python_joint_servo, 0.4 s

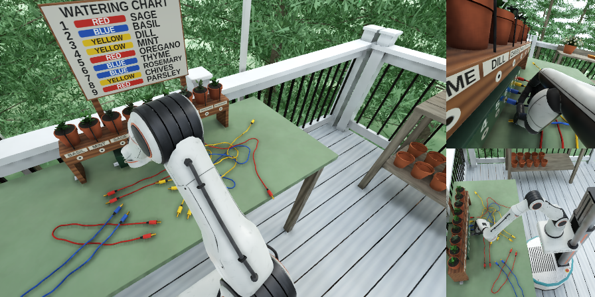R joints -9 37 102 -93 63 145, 729 -91 24, 45 -19 -87, -1 -98 21, 0, tips 24 55 155, 26 77 158, 9 61 105, -14 57 94, -30 55 85. Torso joints 471. Base. Head -33 44. Camera 11 112 721, 61 -39 -69, -54 -84 0
arm.servo_j([-0.158, 0.641, 1.788, -1.626, 1.104, 2.531])
arm.gripper.move(0.000)
arm.move_thumb(0.024, 0.055, 0.155)
arm.move_index(0.026, 0.077, 0.158)
arm.move_middle(0.009, 0.061, 0.105)
arm.move_ring(-0.014, 0.057, 0.094)
arm.move_little(-0.030, 0.055, 0.085)
torso.move(0.471)
base.move(0.000, 0.000, 0.000)
head.move(-0.571, 0.766)

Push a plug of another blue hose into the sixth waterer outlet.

arm.servo_j([-0.159, 0.660, 1.750, -1.613, 1.111, 2.505])
arm.move_thumb(0.025, 0.060, 0.153)
arm.move_index(0.027, 0.070, 0.155)
arm.move_middle(0.009, 0.061, 0.101)
arm.move_ring(-0.014, 0.057, 0.090)
arm.move_little(-0.030, 0.056, 0.081)
